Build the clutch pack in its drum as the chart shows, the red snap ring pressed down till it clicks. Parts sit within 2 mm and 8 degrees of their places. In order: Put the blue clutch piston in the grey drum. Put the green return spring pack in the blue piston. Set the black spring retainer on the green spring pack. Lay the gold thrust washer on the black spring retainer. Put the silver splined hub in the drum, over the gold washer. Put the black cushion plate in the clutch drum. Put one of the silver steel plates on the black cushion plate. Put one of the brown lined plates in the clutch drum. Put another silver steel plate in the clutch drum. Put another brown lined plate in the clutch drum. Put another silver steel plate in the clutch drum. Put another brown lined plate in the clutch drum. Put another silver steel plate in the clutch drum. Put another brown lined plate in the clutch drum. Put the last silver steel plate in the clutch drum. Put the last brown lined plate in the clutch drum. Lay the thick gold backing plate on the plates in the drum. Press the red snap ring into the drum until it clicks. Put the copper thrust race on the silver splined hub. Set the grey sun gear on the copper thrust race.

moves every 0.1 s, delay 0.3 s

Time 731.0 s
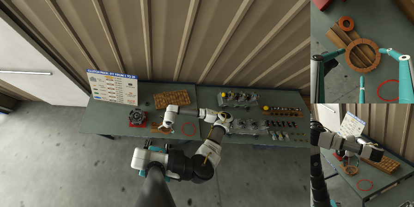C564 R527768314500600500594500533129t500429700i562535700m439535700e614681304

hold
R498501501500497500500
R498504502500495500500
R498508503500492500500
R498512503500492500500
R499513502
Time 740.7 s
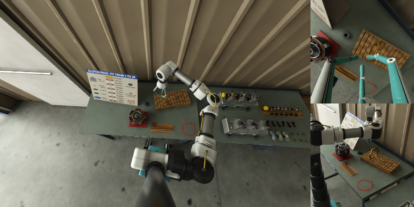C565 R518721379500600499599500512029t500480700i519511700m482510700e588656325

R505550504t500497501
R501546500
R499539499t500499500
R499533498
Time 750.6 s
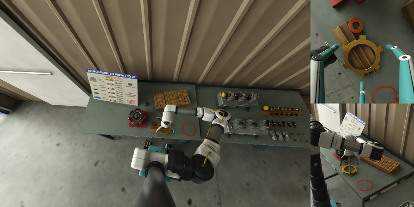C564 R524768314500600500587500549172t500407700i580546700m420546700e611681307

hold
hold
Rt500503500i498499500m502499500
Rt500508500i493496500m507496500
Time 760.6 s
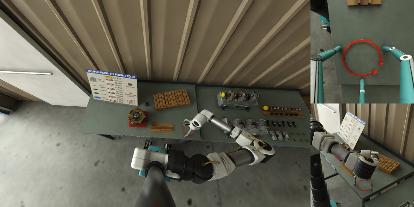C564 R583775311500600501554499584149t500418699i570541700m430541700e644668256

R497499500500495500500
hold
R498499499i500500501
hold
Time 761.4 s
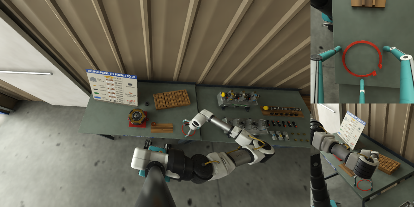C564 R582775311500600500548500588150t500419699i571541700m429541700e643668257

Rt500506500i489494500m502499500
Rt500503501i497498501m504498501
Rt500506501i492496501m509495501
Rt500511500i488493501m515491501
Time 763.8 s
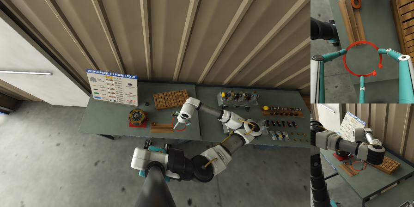C564 R550743318500600500572500570116t500437699i556532699m442533699e632663288

R448492509500514500500
R447492509500514501500
R447492509500514501500
R447492509501513501500
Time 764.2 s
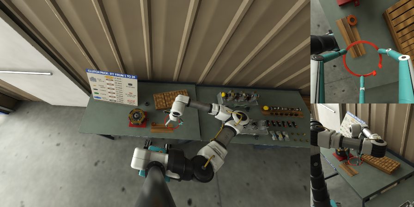C564 R535741321500600500580500559116t500437699i556532699m442533699e620665302

R447492509501513500500
R447492509501513500500
R447491509500513500500
R448491509500513500500
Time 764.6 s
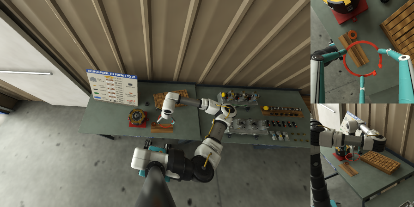C564 R519739324500600500588500547116t500437699i556532699m442533699e607666314

R448492509500513500500
R447492509501513500500
R447492509501514500500
R447492510501514501500
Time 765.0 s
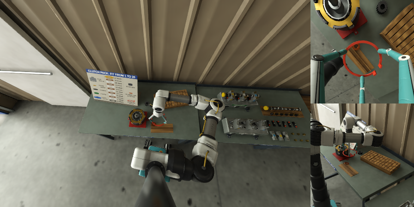C565 R504737327500600500594500535116t500437699i556532699m442533699e592666323

R448492510501514501500
R448492510501513501500
R448492509500513500500
R447492509500513500500
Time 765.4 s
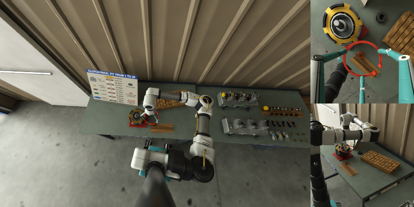C565 R491735330500600500597500523116t500437699i556532699m442533699e581666327

R447495509500513500500
R448499509501513500500
R452509508501512500500
R459521507501511500500
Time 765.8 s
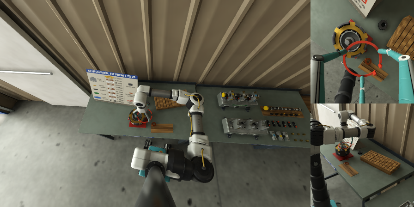C565 R476733334500600500600500509116t500437699i556532699m442533699e566666331

R469530505501508501500
R481532503
R490527501
hold
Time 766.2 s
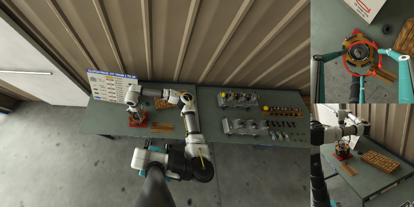C565 R462736337501600500600499496116t500437699i556532699m442533699e552666332

R498508499
R499502499500500500500
hold
hold
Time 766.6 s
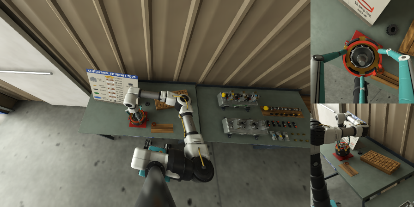C565 R459744337500600501600500494116t500437699i556532699m442533699e548671331

hold
R499501499
R498503500
R498504500499499499500
R498505500
R499507500
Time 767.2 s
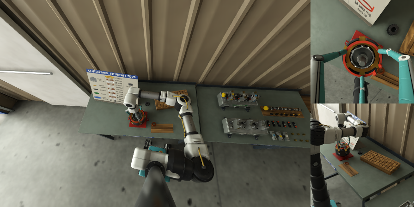C565 R459744337500600500600500494116t500437699i556532699m442533699e548671331

R499509500
R500510500
R500510499
R500510499
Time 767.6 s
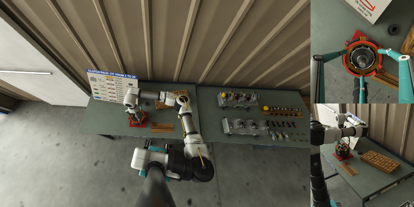C565 R459746337501600499600499494116t500437699i556532699m442533699e547672331

R499509499
R500510499
R500513499
R500516499
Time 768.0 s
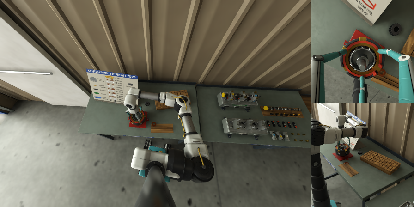C565 R459749338500600500600499494116t500438699i556532699m442533699e547673330

R500517499
R500517499
hold
hold
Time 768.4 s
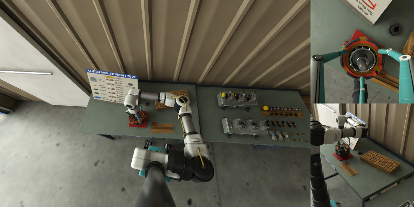C564 R458750338500600500600500494116t500438699i556532698m442534698e546674331

R500512500t500510501i486492502m514492502
R500509500t500514501i482490502m518489502
R500505500t500514500i481489501m519488501
R500501500
R500498499
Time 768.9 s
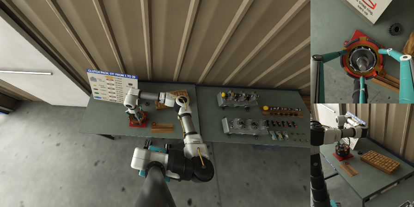C564 R458750339500600500600500494116t500438699i556532698m443534698e545674332

R500495499
Rm520488501
hold
hold
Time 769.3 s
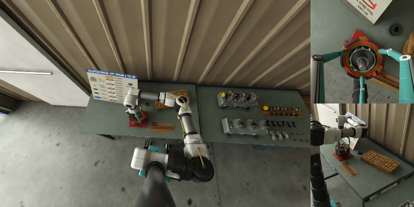C564 R458749338501600500600499495116t500438699i556533699m442534699e546673331

hold
Rt500508501i488493501m513492501
Rt500496501i500500501m502499501
Rt500489500i508505500m494503500
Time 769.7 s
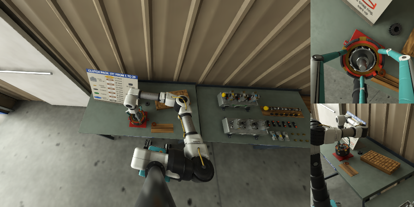C565 R459749337501600500600499495116t500438699i556532699m442533700e547673330

Rt500487500i509506500m492505500
Rt500492499
Rt500498500i502501500
hold
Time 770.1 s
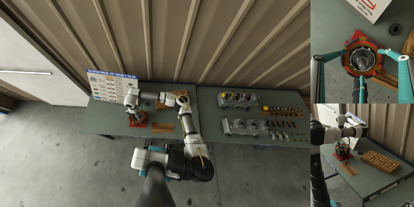C565 R459748338501600500600499494119t500433700i557533700m443533700e547673330

R500498499m500500499
R502487499
R506475500499500500500t500503500i499499500m501500500
R520464501496500500500t500508500i494496500m505497500
R537459501493501500500t500512500i491494500m510494500
R553461501490501500500t500512500i491495500m510494500
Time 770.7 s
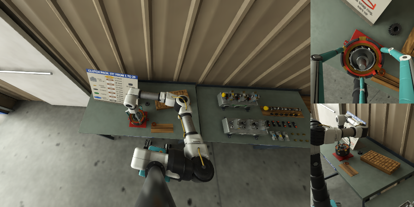C565 R459748337501600499600499494135t500425699i564537700m436537699e547672330

R565467501487501500500t500512500i490495500m511494500
R571477499486501499500t500512500i490495500m511494500
R573490497485501499500t500512500i490494500m510494500
R566512492487501499500t500512500i490494500m510494500
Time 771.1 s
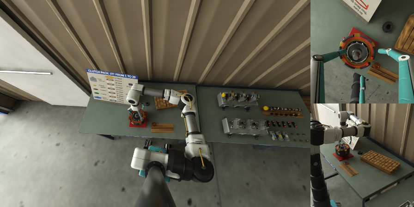C565 R470736338500600493600499494110t500440699i554531700m446531699e560667331

R555533486489500499500t500512500i490494500m510494500
R538553482492500499500t500505500i490494500m510495500
R522564479t500504500i496497500m504498500
R510570479t500501500i499500500
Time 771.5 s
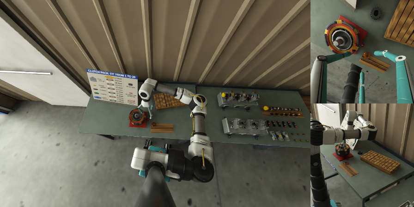C565 R488732336500598480600498493083t500454700i543525700m458524699e574668329

R503571478t500506499i494497499m505497499
R501565480t500501500i498499500m502499500
R500555483t500505499i494496499m506496499
R499541487t500498500i501500500m499500500
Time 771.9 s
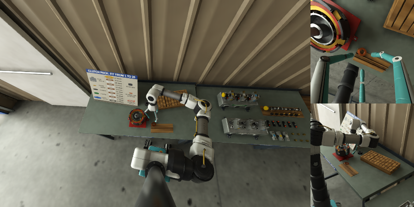C565 R498749330500596473600498493066t500461700i535520700m466520699e582679324

R499530491
R499517495t500497501m497502501
R499509497
hold
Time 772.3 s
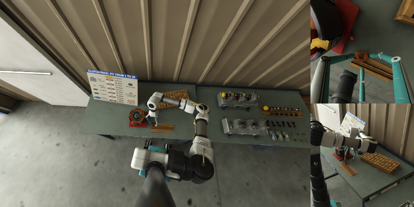C565 R498769325501596473600497493058t500464699i531517699m470517699e582689320

hold
hold
hold
R498502499
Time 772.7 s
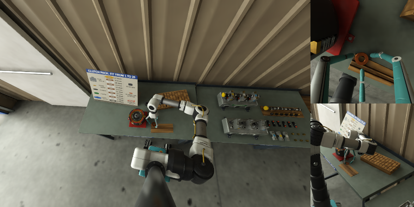C565 R498772324501596473600497493062t500462700i532518699m468519700e582690320

R497503499
R497504499
hold
hold
hold
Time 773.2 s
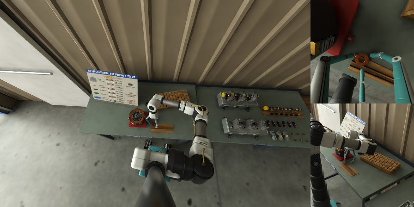C565 R498773324501596473600497493062t500462700i532518699m468519700e582690320

hold
Rt500503500i499499501m503498500
Rt500509500i494496501m507496500
Rt500512500i491494501m511494500
Rt500513500i490494500m511494500
Rt500513500i490493500m511494500
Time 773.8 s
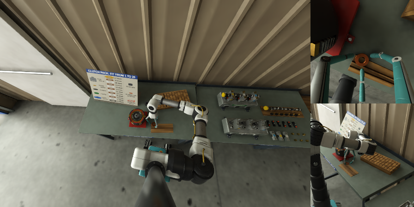C565 R498773324501596474600497493055t500466700i529518699m471517700e582690320

R499500499t500502499i497497499m502499499
Rt500504497i491493496m505497497
Ri491492496
Rt500508498i490493497m506496498
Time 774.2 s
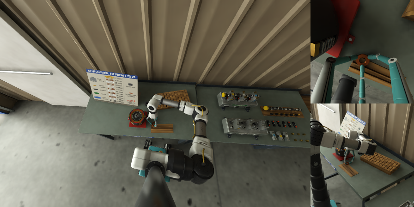C565 R498773324501596473600497493034t500477700i522515701m483510699e582691320

hold
Rt500507499i493495498m504498499
Rt500507499i492493498m504498499
Rt500503500i497496499m498501501
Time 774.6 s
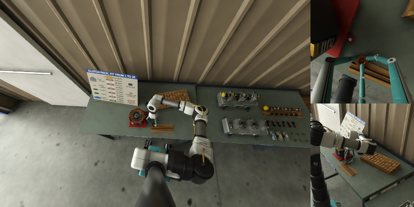C565 R498774324501596473600497493023t500480698i516511698m488507697e582691320

hold
Rt500502500i499499500m500500501
Ri497498500m503498500
Rt500504500
